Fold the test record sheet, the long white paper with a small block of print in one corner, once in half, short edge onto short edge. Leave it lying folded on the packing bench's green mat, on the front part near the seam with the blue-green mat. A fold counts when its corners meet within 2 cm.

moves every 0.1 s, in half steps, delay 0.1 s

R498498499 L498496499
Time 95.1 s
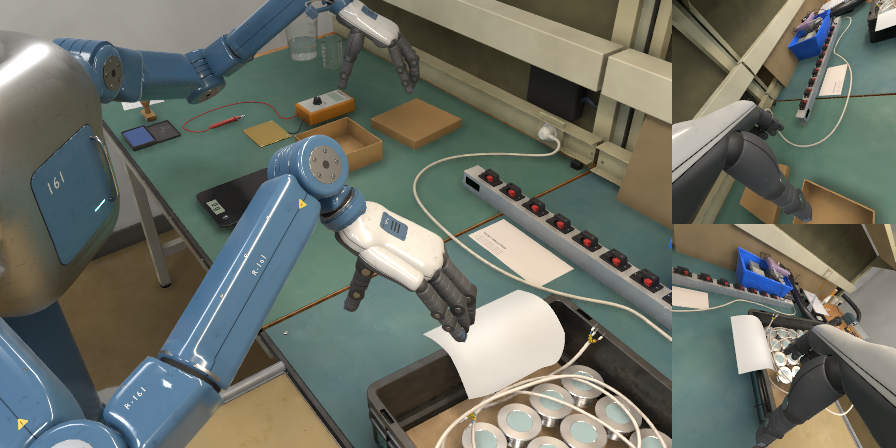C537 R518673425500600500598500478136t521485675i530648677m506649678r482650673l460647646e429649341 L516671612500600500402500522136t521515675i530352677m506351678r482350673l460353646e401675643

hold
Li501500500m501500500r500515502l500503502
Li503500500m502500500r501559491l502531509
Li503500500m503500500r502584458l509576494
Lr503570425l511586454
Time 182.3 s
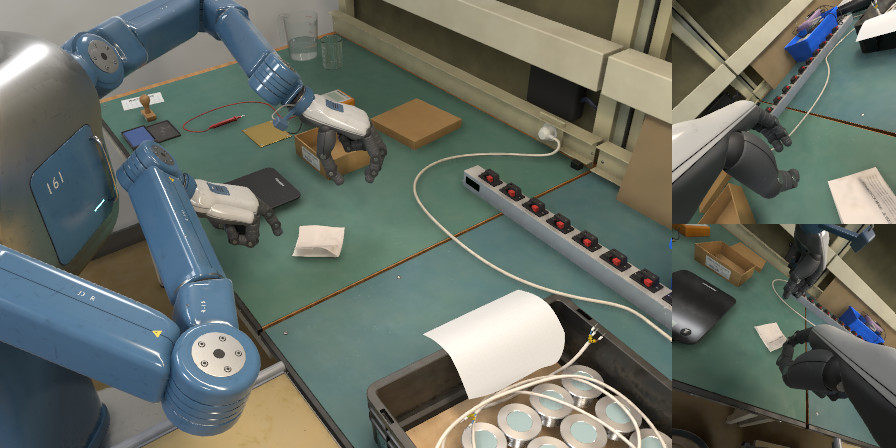C537 R441707506504600501592496539000t546611634i541656672m507557591r486554584l469553577e450667389 L501698554512599501401512495045t522467676i533400678m509400678r486443594l470445585e410631653

hold
R512504497500494500500 L489516482500506500500
R528510495500488500500 L483538463500516500500
R541516492500482500500 L479558448500522500500
R551518491500478502500 L477566442500526500500
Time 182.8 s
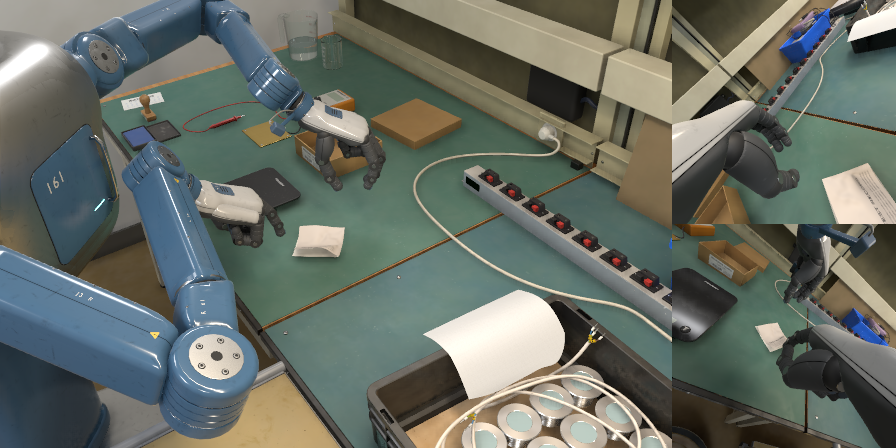C537 R445709506503600500589497545000t546611634i541656672m507557591r486554584l469553577e449665383 L499704549511599500401511503045t522467676i533400678m509400678r486443594l470445585e412637651

R554518493502478501500e486482444 L478566444500524500500
R556518492504478499500e486482450 L481560455500518498500
R554522493502478500500e487486456 L484550469498512499500
R554522495502480500500e488490462 L489540480498508500500
R555524499504482499500e489494472 L493530487500506500500
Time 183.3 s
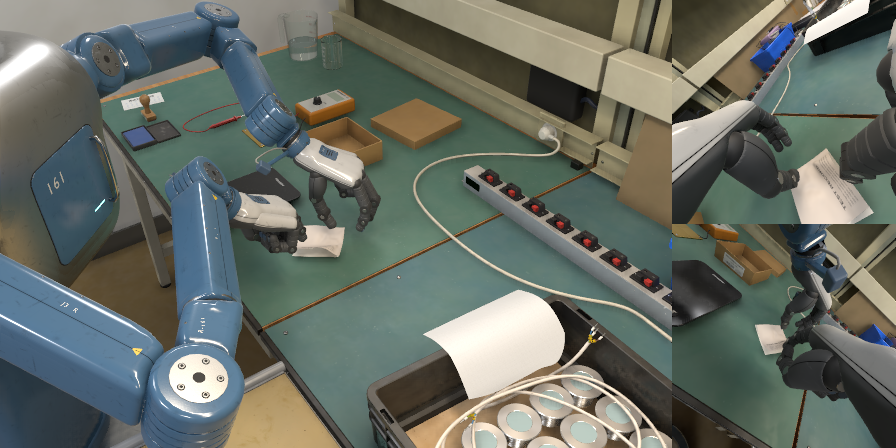C537 R459715504502600500578499563000t546611634i541656672m507557591r486554584l469553577e447661372 L494720538511599498403511520045t522467676i533400678m509400678r486443594l470445585e415649648

R555526499504484499500 L494522493
R545522499504488499500 L497514497
R531516501502492500500 L498508499
R516508500
hold
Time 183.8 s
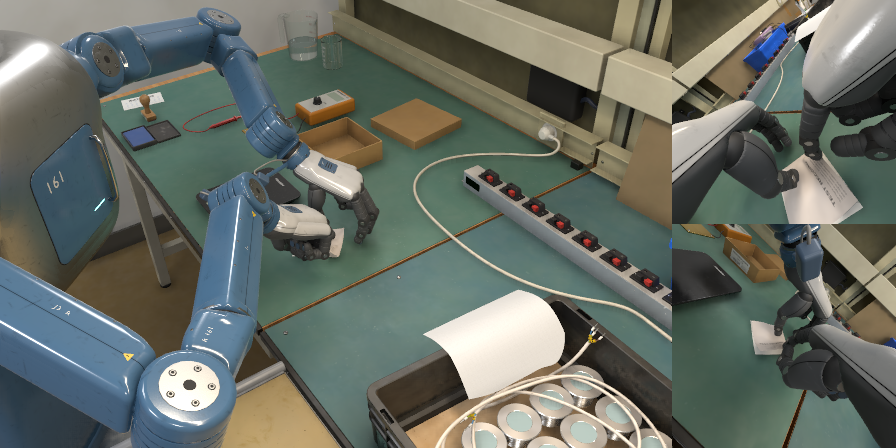C537 R471721505501600500570499571000t546611634i541656672m507557591r486554584l469553577e446660370 L494724536511599498403511522045t521466676i533400678m509400678r486443594l470445585e415650648

hold
Lt500500501
R498500499
R498512499
R500524498 Lt501501501
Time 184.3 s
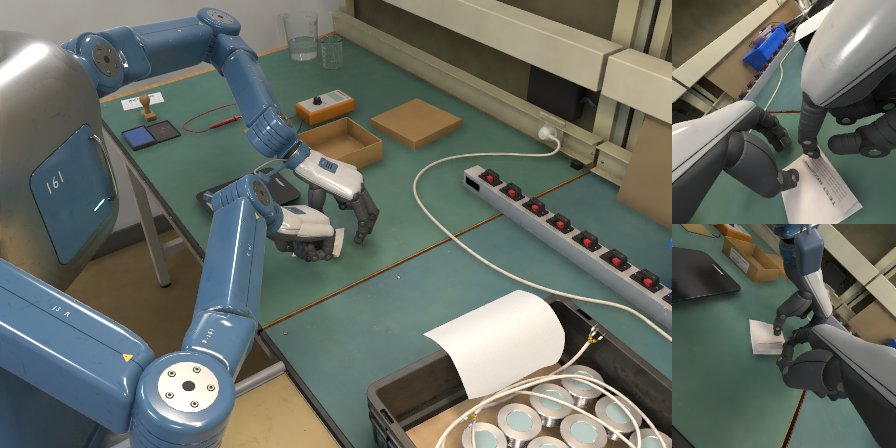C537 R471721505502600501570498571000t546611634i541656672m507557591r486554584l469553577e445661370 L494724536510599498403510522044t521466677i533400678m509400678r486443594l470445585e415650648

R501524496
R501516496
R499512496 Lt501501500
R499512494
R499510494
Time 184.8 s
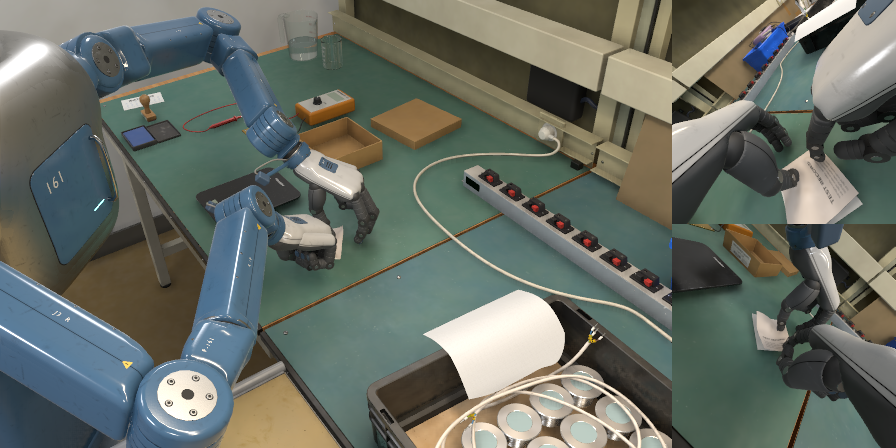C537 R472726504502600501570498571000t546611634i541656672m507557591r486554584l469553577e444663370 L494724536510599498403510522044t521466677i533400678m509400678r486443594l470445585e415650648

R499510494 Lt501502500
R499512496
R500512498
R500512498i499498501
hold
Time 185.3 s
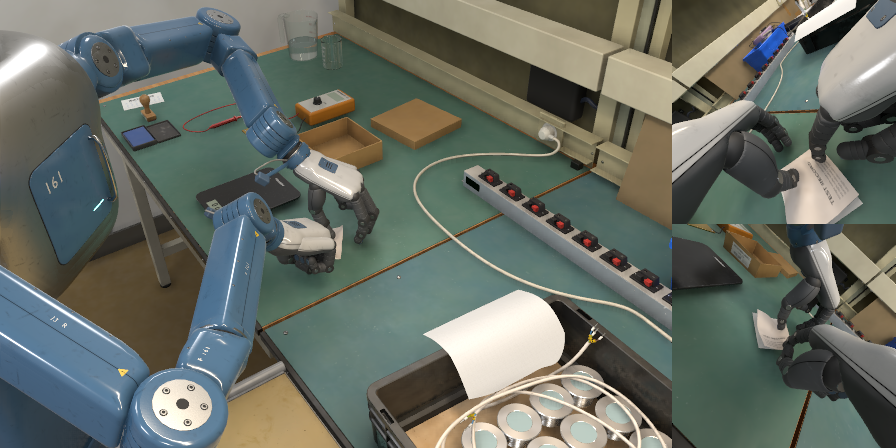C537 R472728504503600503570495571000t546611634i541657672m507557591r486554584l469553577e442665368 L494724536510599498403511522045t521466676i533400678m509400678r486443594l470445585e415650648

hold
R500502498i499498502e513484511
R501492498
R503480497
R508470498i498498501
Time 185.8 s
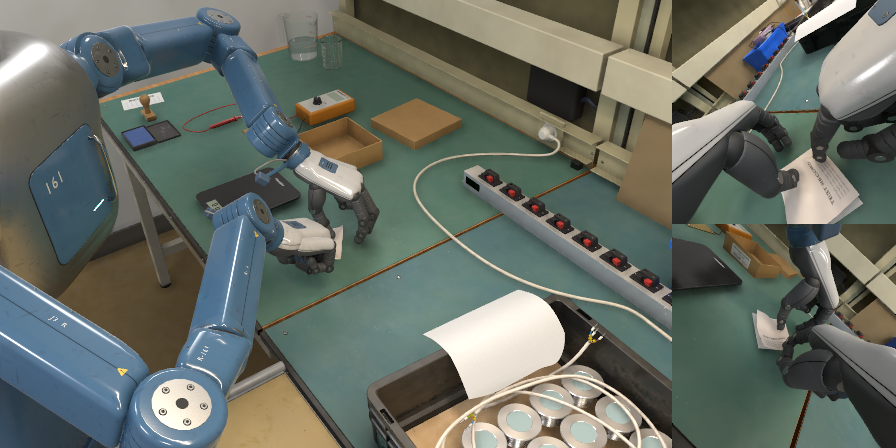C537 R472727504503600503570496571000t546611634i541656673m507557591r486554584l469553577e443663368 L494724536510599498403510522045t521466676i533400678m509400678r486443594l470445585e415650648

R518470498498500500500i499499500
R526478496i500500499
R524490496i501501499
R516500498 Lt500502501
R508504500
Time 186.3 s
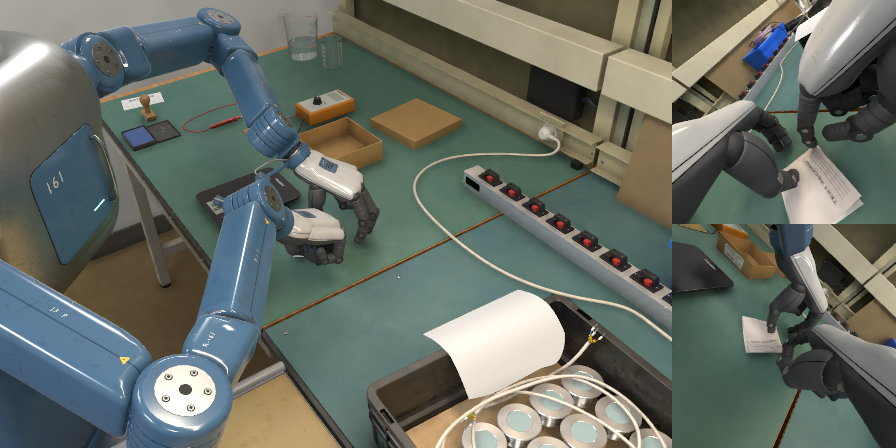C537 R478722503502600501570498571000t546611634i541655673m507557591r486554584l469553577e445659369 L494724536510599498403510522045t521467676i533400678m509400678r486443594l470445585e415650648

hold
hold
hold
R490488492 L498494500
R482476486 L501482504500498498500
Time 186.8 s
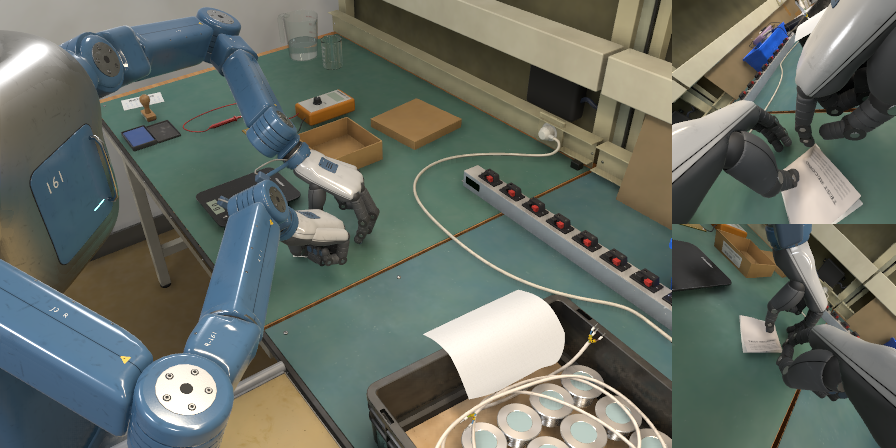C537 R478722503502600501570498571000t546611634i541655673m507557591r486554584l469553577e445659368 L494724536510599498403510522046t521467677i533400678m509400678r486443594l470445585e415650648

R475464482500502500500e498482484 L504462509t500501500
R466460480500506500500e500476484 L508446517500496498500t500499499
R460462479500508500500e498482484 L513436526500494500500
R458466480500510500500 L519432534500492500500
R454470481499512502500 L525428541500492500500
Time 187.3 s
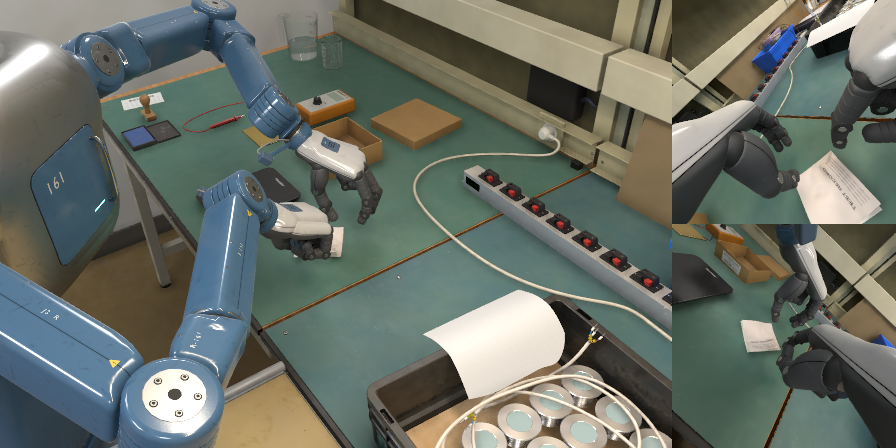C537 R469713498503600502574496567000t546611634i541655673m507557591r486554584l469553577e443656363 L497710542511599498402511518045t522467676i533400678m509400678r486443594l470445585e413640651

R452474483499512502500 L525428543500492500500
R460478487498510500500 L519440536500492500500
R470484489498508500500 L513456526502494500500
R484492494 L505478513502496500500
hold
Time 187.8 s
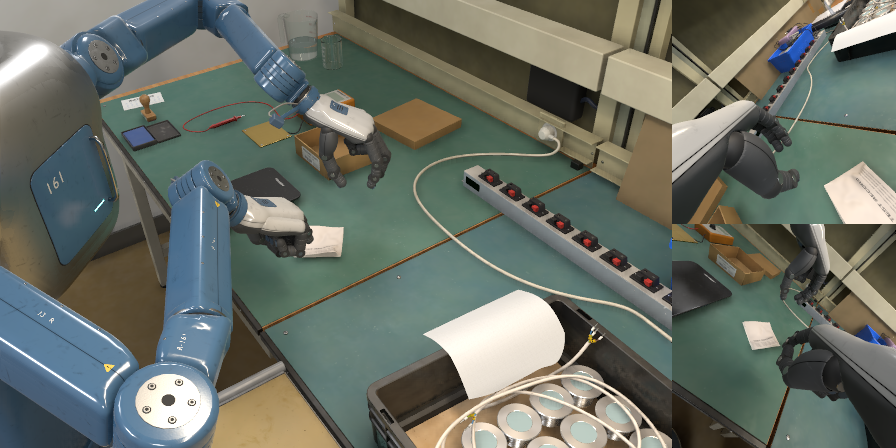C537 R461708495503600502580496561000t546611634i541655673m507557591r486554584l469553577e443656362 L502697551511599499401511512045t521467676i533400678m509400678r486443594l470445585e409629653

hold
hold
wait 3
R496498499
hold
L498496499
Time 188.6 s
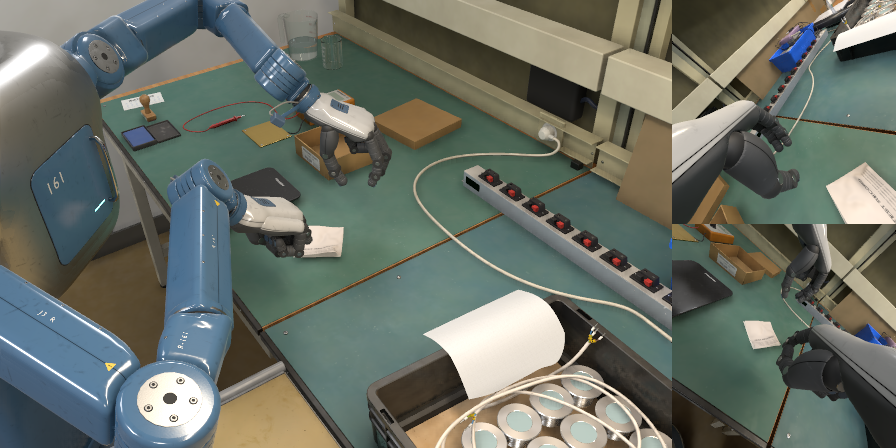C537 R460708495502600501579497561000t546611634i541655673m507557591r486554584l469553577e443655362 L502697551511599499401511511045t521467676i533400678m509400678r486443594l470445585e409629653

hold
hold
hold
hold
hold
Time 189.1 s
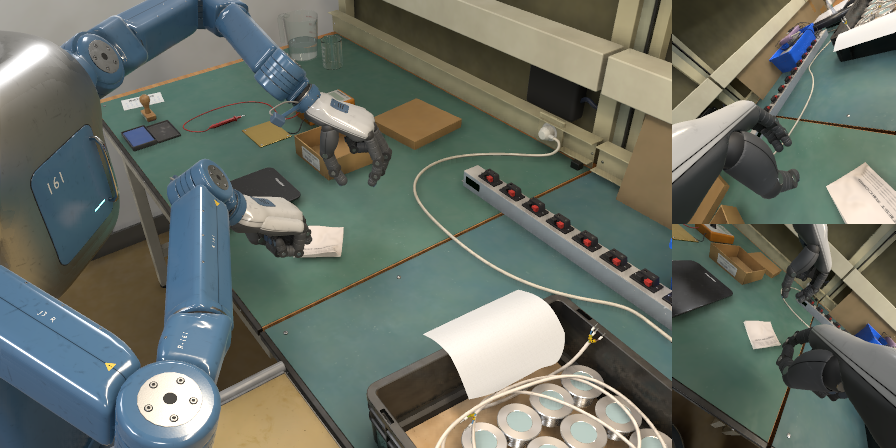C537 R460708495502600501579497561000t546611634i541655673m507557591r486554584l469553577e443655362 L502697551511599499401511511045t521467676i533400678m509400678r486443594l470445585e409629653

hold
hold
hold
hold
hold
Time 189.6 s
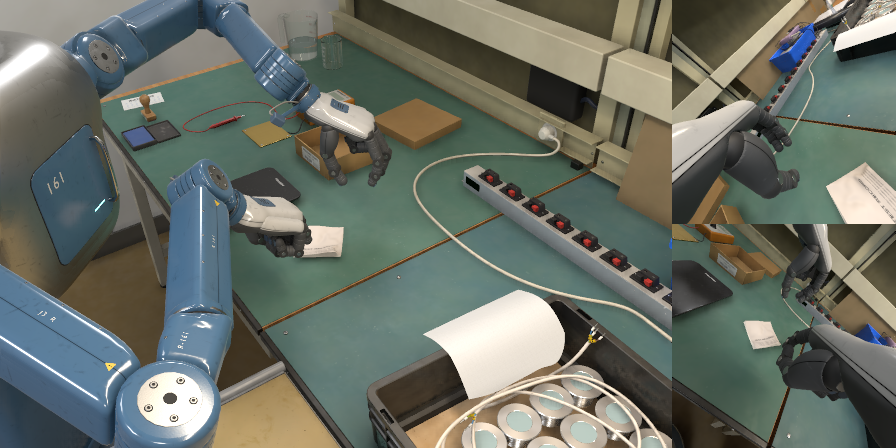C537 R460708495502600501579497561000t546611634i541655673m507557591r486554584l469553577e443655362 L502697551511599499401511511045t521467676i533400678m509400678r486443594l470445585e409629653

done
